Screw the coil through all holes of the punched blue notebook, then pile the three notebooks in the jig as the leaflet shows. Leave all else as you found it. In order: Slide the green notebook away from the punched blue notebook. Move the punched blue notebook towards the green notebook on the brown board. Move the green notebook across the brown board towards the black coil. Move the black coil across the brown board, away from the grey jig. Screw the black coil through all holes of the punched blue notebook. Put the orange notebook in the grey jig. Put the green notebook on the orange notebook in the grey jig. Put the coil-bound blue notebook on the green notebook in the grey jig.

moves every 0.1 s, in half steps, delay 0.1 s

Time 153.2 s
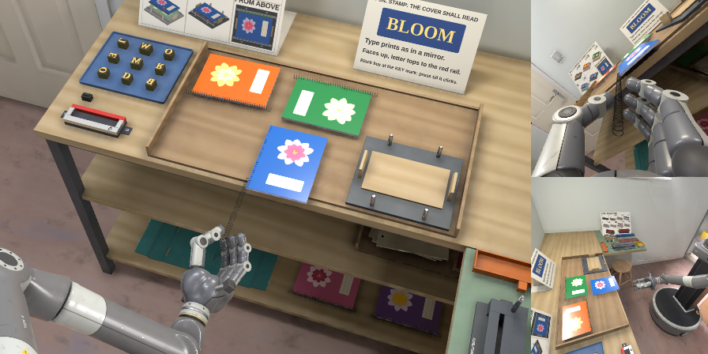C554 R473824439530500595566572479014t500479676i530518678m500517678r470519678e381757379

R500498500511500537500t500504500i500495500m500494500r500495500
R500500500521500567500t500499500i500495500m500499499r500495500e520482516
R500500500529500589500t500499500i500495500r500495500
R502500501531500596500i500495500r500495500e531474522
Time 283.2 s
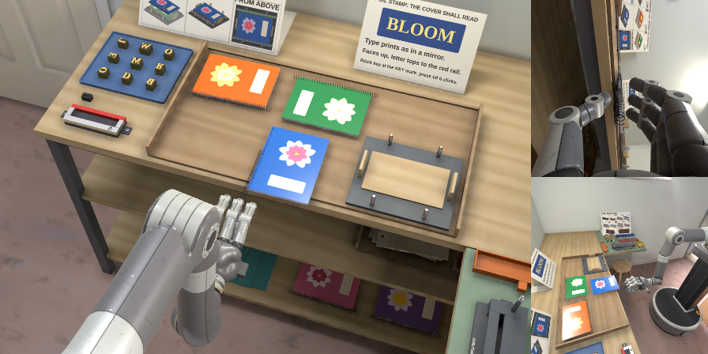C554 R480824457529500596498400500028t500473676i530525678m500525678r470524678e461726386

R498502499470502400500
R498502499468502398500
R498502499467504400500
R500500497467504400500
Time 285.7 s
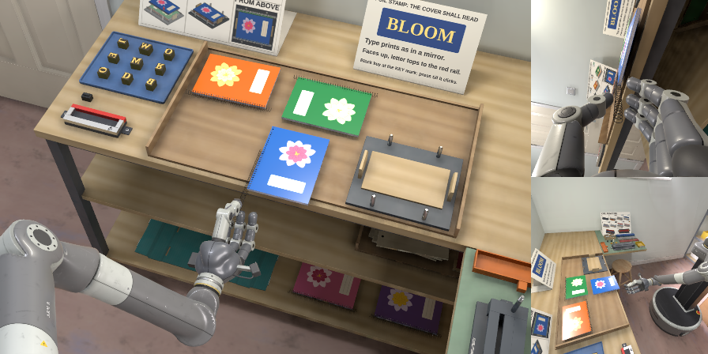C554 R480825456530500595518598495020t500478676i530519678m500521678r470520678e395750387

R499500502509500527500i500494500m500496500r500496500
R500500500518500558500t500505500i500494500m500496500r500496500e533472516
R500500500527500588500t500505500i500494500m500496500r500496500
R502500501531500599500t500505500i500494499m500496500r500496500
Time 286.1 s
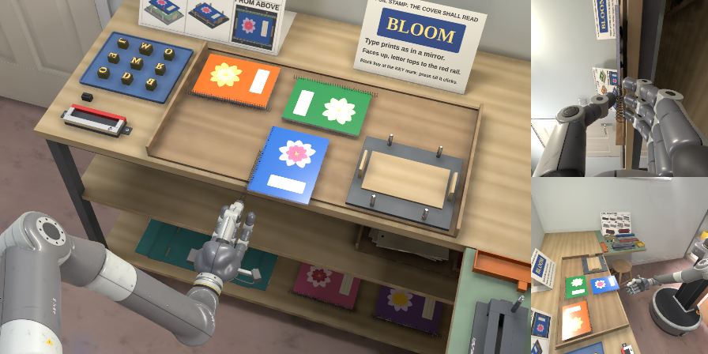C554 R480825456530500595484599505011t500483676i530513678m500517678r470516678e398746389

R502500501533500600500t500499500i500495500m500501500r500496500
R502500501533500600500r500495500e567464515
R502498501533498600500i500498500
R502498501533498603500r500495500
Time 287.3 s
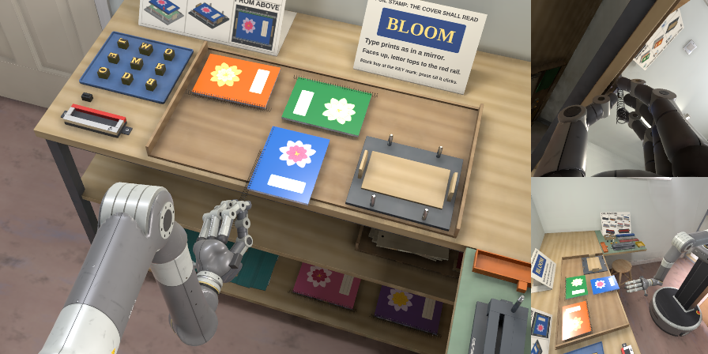C554 R480824457531500595453413515008t500486675i530504677m500517678r470507677e446727391

R500500500533498600500m500492498
R500500500533498600500t500507498i500498500
R501502498533496600500m500490497
R501502498534496601500t500507497i500498499r500499500
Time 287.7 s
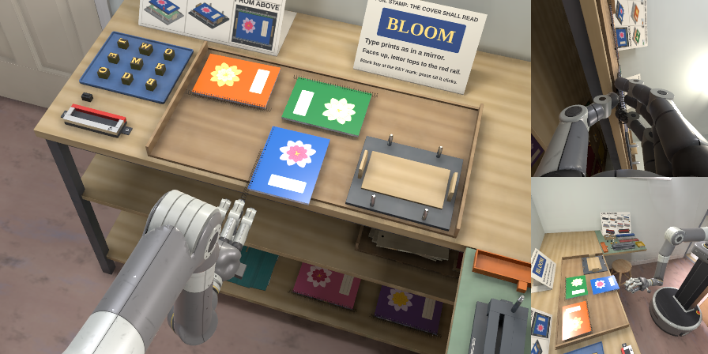C554 R480824457531500595528404491008t500487675i530501676m500518679r470504676e464726385

R500502500532498602500e568514459
R500502500532498602500
R500502500533498600500
R501500498533498600500e561524449
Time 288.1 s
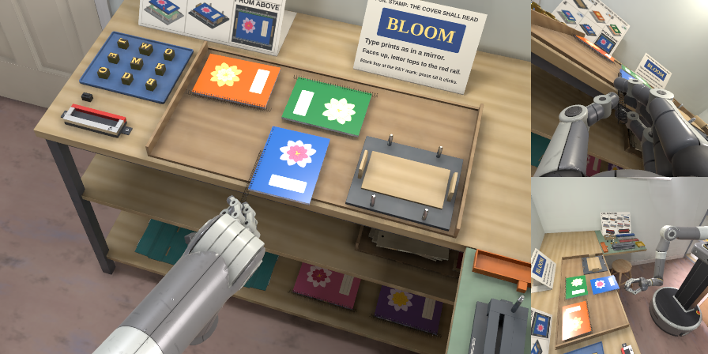C554 R480824457531500595586457472007t500487675i530499676m500518679r470503676e481730375

R500502500533498600500
R499504502533498600500e548536449
R500504500533498600500
R500500500534496601500e543538442
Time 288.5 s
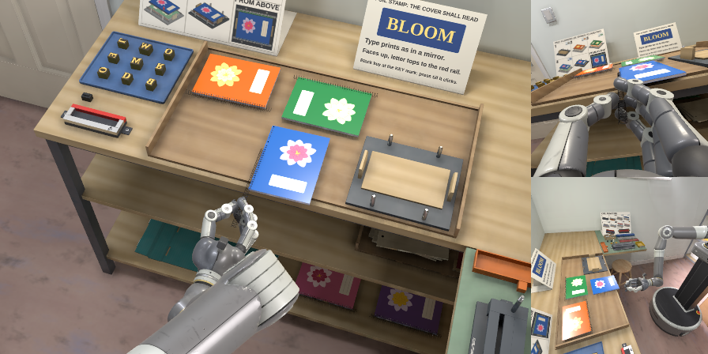C554 R480824458531500595589536471007t500487675i530499676m500518679r470503676e493736364

R498502499534498601500
R498502499532498602500e536544439
R498502499531498593500
R498502499519498556500e515524468
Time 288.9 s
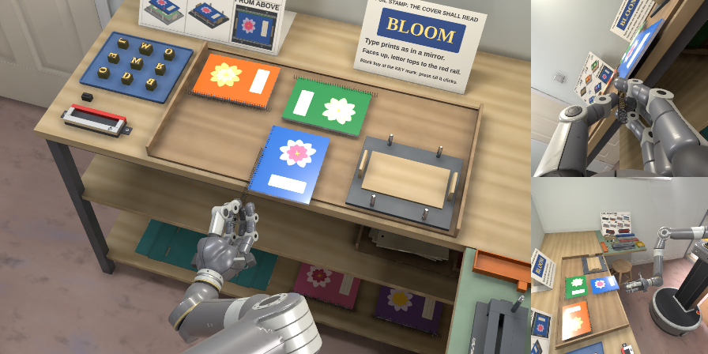C554 R480824458531500595536593488007t500487675i530499676m500518679r470503676e502746351

R498502499505498519500
R497500500500498503500
hold
Rt500505498m500492497
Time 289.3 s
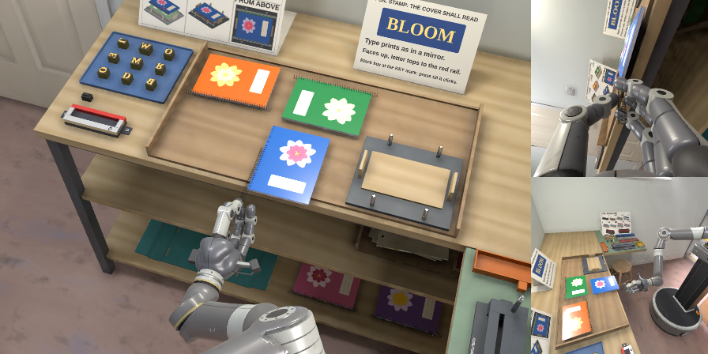C554 R480824458531500595520598494007t500487675i530499676m500518679r470503676e504749347

Rt500502499m500497499
R500502500500500497500t500499500i500501500m500501500r500501500
R500502500498500496500t500498500i500503500m500502500r500503500
R500500500498500493500t500497500i500504500m500503500r500504500
R500498500497500485500t500496500i500505500m500504500r500505500
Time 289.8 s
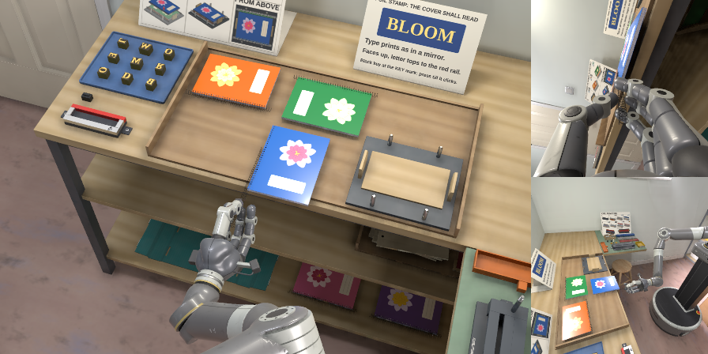C554 R480825458530500595522597493010t500486676i530500676m500520679r470503676e504749347

R501500498491500473500t500487500i500518501m500511499r500517501
R500502497479500443500i500519502m500507499r500517502e484468536
R498500499472500414500i500518502m500503499r500515501
R499498502469500401500t500497500m500497500r500508501e463458560
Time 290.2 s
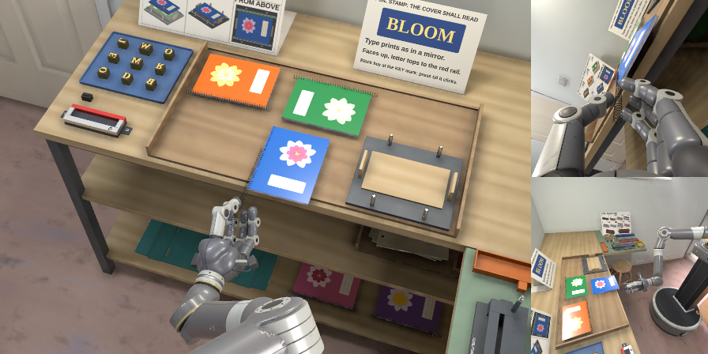C554 R480825457530500595545588485027t500477676i530514676m500527678r470517677e502745351

R500500500468500398500i500505501
R500500500467500397500e452462561
R500500500467502400500
R500498500467502400500i500501500
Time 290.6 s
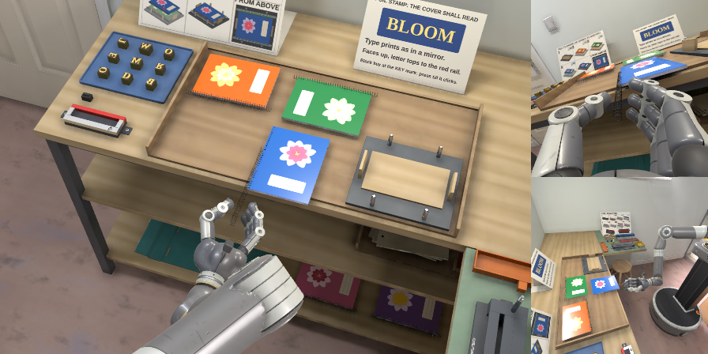C554 R480825457529500596592526472028t500473676i530523678m500525678r470524678e493736364

R500500500467502400500e438470556
R500500500468502398500
R497500500468502398500
R500502497467502400500e433482546
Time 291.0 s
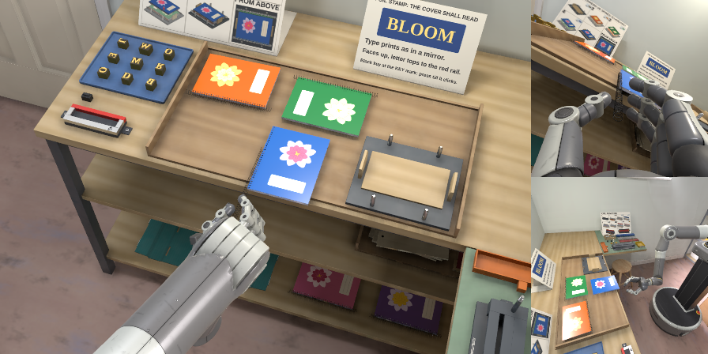C554 R480824457529500596581447475028t500473676i530524678m500525678r470524678e481729375

R501500498467502400500
R498500499467502400500
R500498500469502401500e419494538
R500500500470500400500
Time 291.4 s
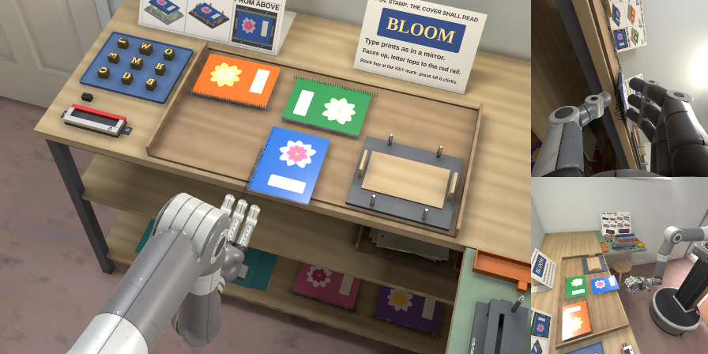C554 R480825457529500596518402494028t500473676i530524678m500524678r470524678e465726385

R497500500468500398500
R500502497467502400500
R500502497469504401500
R498502499470502400500
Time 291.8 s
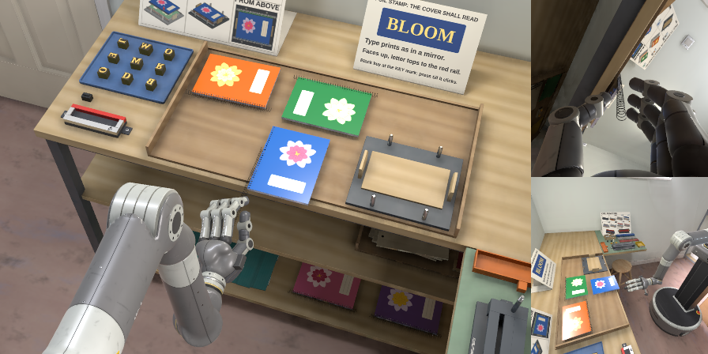C554 R480824457528500596444419517028t500473676i530524678m500524678r470524678e447726391

R500502500468502398500
R501500498468502398500
R500500497470502400500
R500502497470502400500
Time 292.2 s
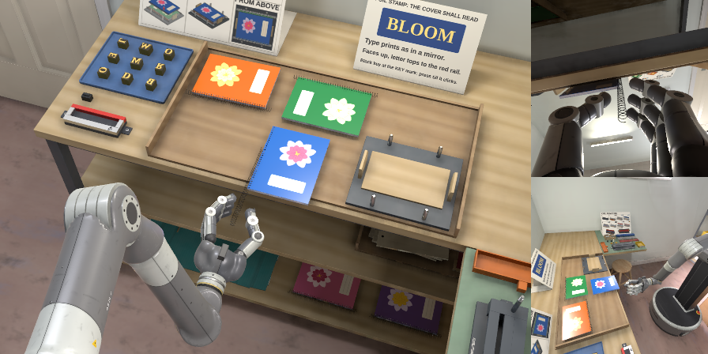C554 R480824456528500596405488528028t500473676i530524678m500524678r470524678e429731394

R500502497468502398500
R498502499470502400500
R500502497470502400500
R501502498468502398500
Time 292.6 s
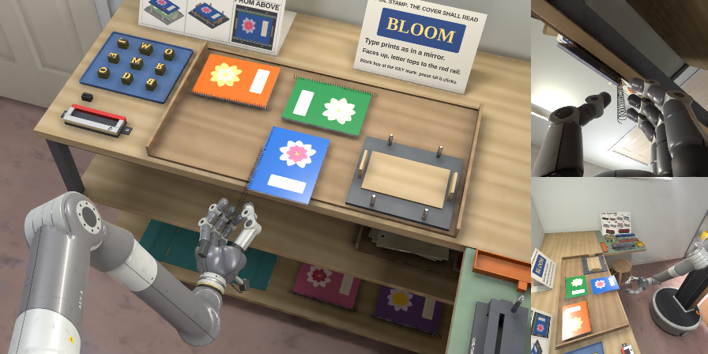C554 R480824456528500596426564522028t500473676i530524678m500524678r470524678e412739392

R501502498470502400500
R500502497470502400500
R500502497471502405500e457534481
R500502497482502442500
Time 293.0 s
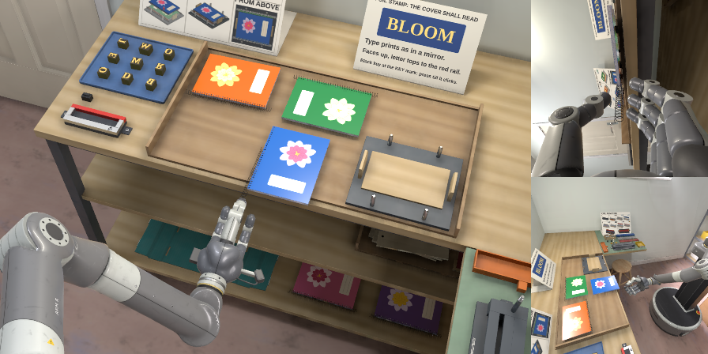C554 R480824456528500596495600502028t500473676i530524678m500524678r470524678e398748388

hold
hold
R501500498
hold
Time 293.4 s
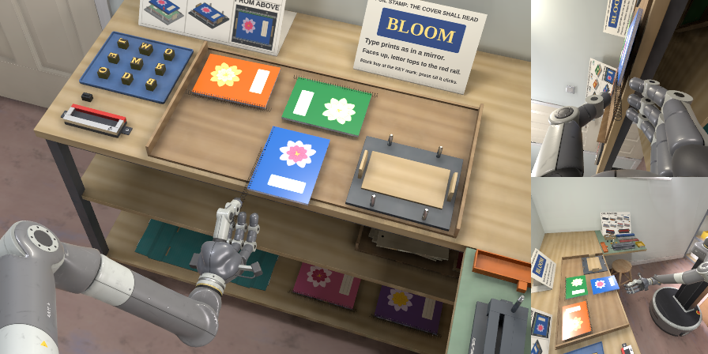C554 R480825456529500596520598494028t500473676i530524678m500524678r470524678e395750387

hold
hold
R503500500
hold
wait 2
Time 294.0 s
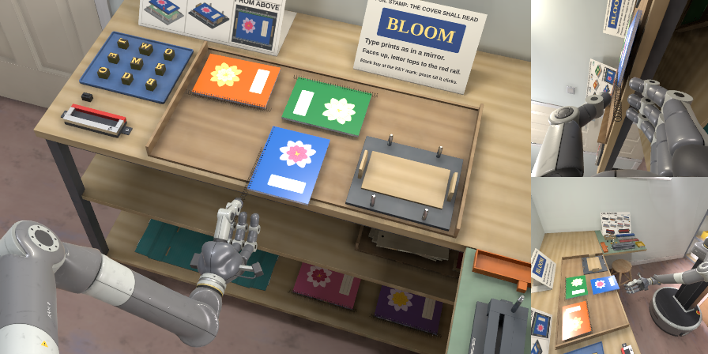C554 R481825456529500596520598494028t500473676i530524678m500524678r470524678e395750387

R497500500500502500500
R495498503
R495498503500502500500
R496498502500504500500
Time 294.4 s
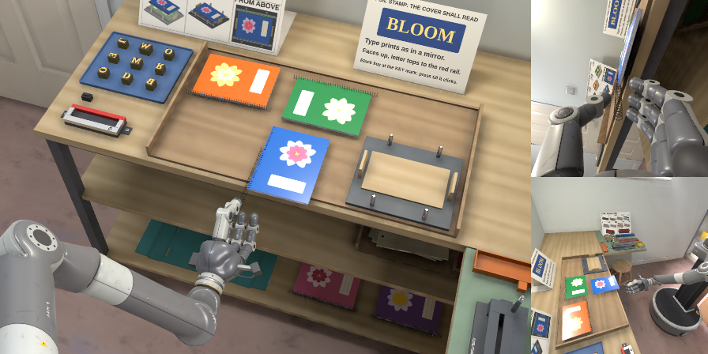C554 R480824456530500595520598494028t500473676i530524678m500524678r470524678e395750387

hold
R499500502
hold
hold
Rt500504500i500496500m500496500r500496500
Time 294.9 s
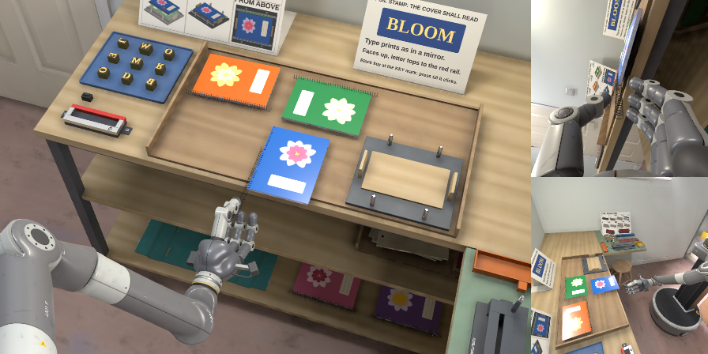C554 R480824457531500595520598493028t500473676i530524678m500524678r470524678e394749387

Rt500505500i500495500m500495500
R500500500502500504500m500495500r500495500
R500500500502500507500t500505500i500495500m500495500r500495500
R500498500504500514500t500505500i500495500m500495500r500496500
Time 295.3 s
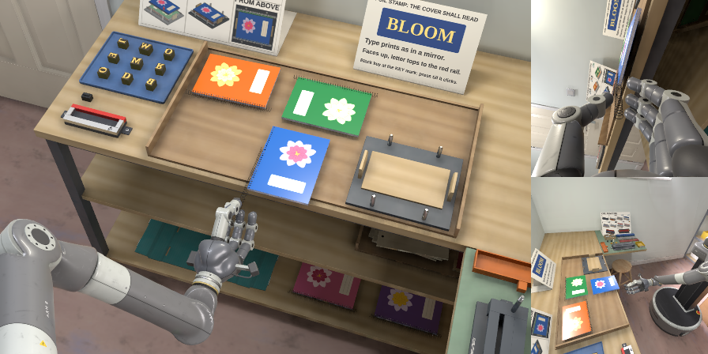C554 R480824457531500595518598494019t500478676i530520678m500520678r470520678e394749387

R500498500509500527500i500495500m500495500r500495500
R500500500520500559500t500505500i500495500m500495500r500495500
R502502501528500586500t500505500i500495500m500495500r500495500
R502500501534498599500t500499500i500495500m500499500r500495500e555460521
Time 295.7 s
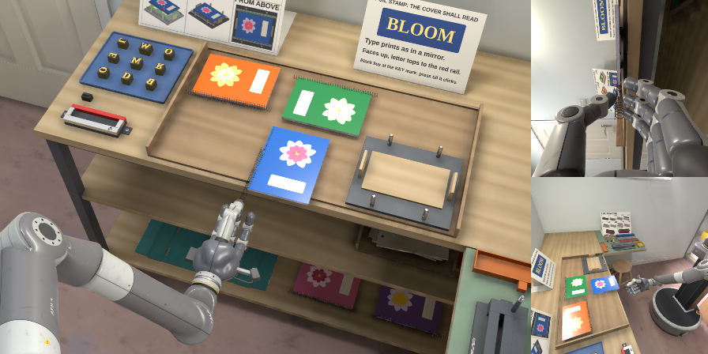C554 R479824457531500595484599505010t500482676i530514678m500515679r470515678e397746388

R500500500533498600500t500499500i500495500r500495500
R502500501533500600500i500495500r500495500
R502498501534500601500i500496500r500495500
R502498501534498601500t500505498i500499499m500496498r500500499e574468510
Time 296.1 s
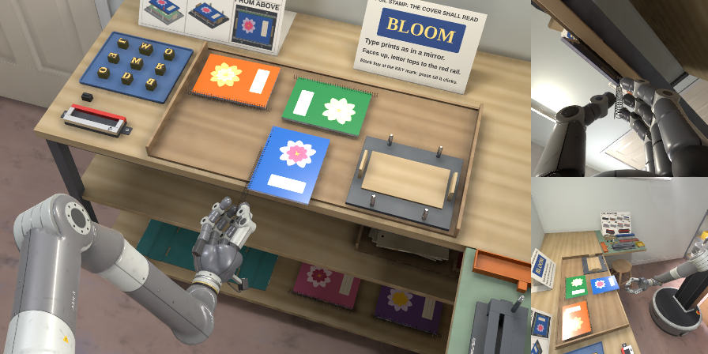C554 R479824457532500595421555527011t500481676i530509678m500515679r470509678e409738392

R502500501533498600500t500508497i500499499m500494498r500499499
R502500501533498600500t500511496i500498498m500493498r500499498
R500500500533498600500
R500500500533498600500m500492497r500498499
